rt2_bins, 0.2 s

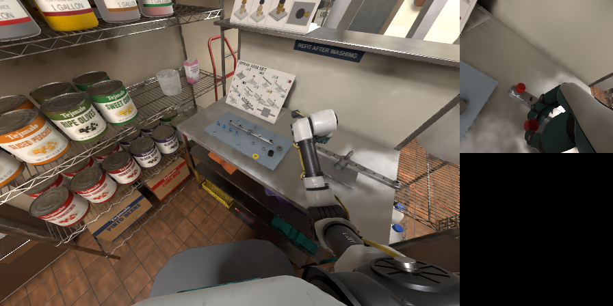R 511 -442 1015, 0 0 -100, 61 -79 0, 14, tips 15 31 124, 24 60 126, 6 59 125, -10 43 56, -22 42 51. Base. Camera 71 -15 1525, 65 -8 -76, -13 -99 0

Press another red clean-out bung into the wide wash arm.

0 107 101 130 127 128 100 255 128 128 128 128 128 128 128 128 128 128 128 128 128 128 128 128 128 128
